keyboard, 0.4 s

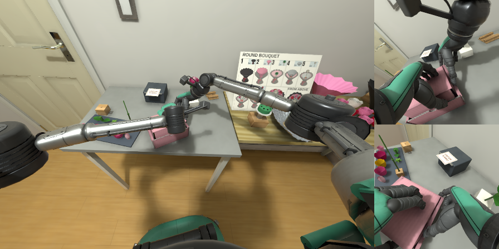R -26 429 444, -24 87 -43, -57 23 79, 68, tips 17 -12 123, 16 98 126, 7 43 74, -10 40 66, -21 39 60. L -36 400 380, 9 96 27, 43 21 -88, 72, tips 15 0 124, 21 -84 125, 5 -89 125, -12 -87 122, -28 -81 109. Base. Camera 489, 3 75 67, 100 -3 0

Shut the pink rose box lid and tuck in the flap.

R> x15 L> d4 f4 s8 k7 l3 x2 index 0 -5 0 middle 0 -6 0 ring -1 -4 0 little 0 -10 0
